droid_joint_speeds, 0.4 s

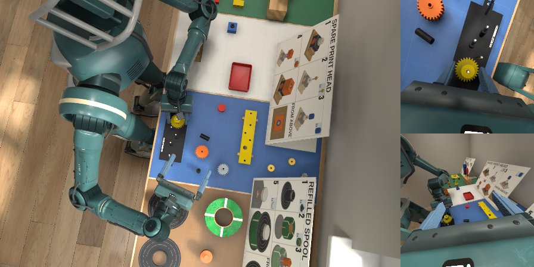R joints -13 40 38 114 127 -88 110, 335 -305 265, 29 95 -14, 95 -27 17, 110. L joints 49 10 -89 115 -137 79 17, 249 -114 31, 4 -39 -92, -99 -11 0, 54. Torso joints 372. Base. Camera 382 -445 1368, -3 22 -98, 99 16 1

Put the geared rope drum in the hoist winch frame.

[0.00, 0.00, 0.00, 0.00, 0.00, 0.00, 0.00, 0.00, -0.02, 0.01, -0.02, -0.03, -0.03, -0.04, -0.02, 0.58, 0.000, 0.000, 0.000, 0.000]
